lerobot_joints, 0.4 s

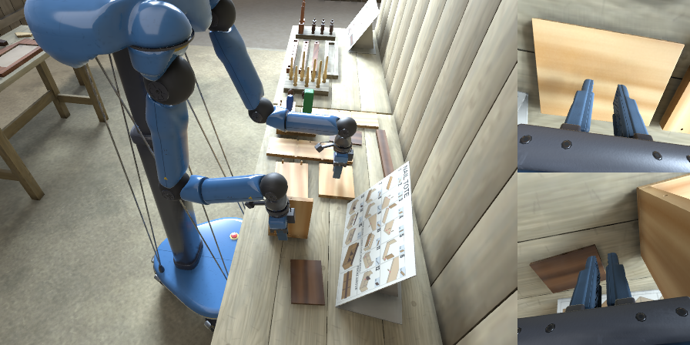R joints 7 -15 127 4 -103 -7, 362 -237 122, 15 4 -99, -1 100 4, 13. L joints -9 17 78 0 -95 9, 538 144 57, 1 0 -100, 0 100 0, 27. Torso joints 716. Base. Camera 395 -862 993, -12 71 -69, 99 17 -1
{"right_j1.pos": 6.9, "right_j2.pos": -15.0, "right_j3.pos": 126.6, "right_j4.pos": 3.5, "right_j5.pos": -103.2, "right_j6.pos": -6.5, "right_grip.pos": 14, "left_j1.pos": -8.9, "left_j2.pos": 17.3, "left_j3.pos": 78.3, "left_j4.pos": -0.1, "left_j5.pos": -95.3, "left_j6.pos": 8.9, "left_grip.pos": 29, "t1.pos": 716.3, "forward.pos": 0.0, "left.pos": 0.0, "turn_left.pos": 0.0}

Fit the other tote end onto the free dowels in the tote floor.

{"right_j1.pos": 4.2, "right_j2.pos": 2.3, "right_j3.pos": 110.7, "right_j4.pos": 10.6, "right_j5.pos": -104.5, "right_j6.pos": 1.0, "right_grip.pos": 1, "left_j1.pos": -6.9, "left_j2.pos": 17.2, "left_j3.pos": 81.0, "left_j4.pos": -0.1, "left_j5.pos": -97.7, "left_j6.pos": 6.5, "left_grip.pos": 0, "t1.pos": 716.5, "forward.pos": 0.1, "left.pos": 0.0, "turn_left.pos": 0.0}
